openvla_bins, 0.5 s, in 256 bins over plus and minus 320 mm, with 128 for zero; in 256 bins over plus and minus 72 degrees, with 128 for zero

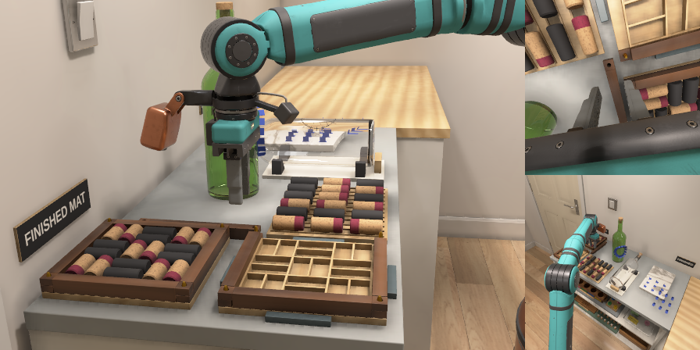R -36 26 955, 3 95 31, -22 31 -92, 34. Camera 405, -3 -95 -32

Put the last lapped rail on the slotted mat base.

129 147 135 128 128 128 79
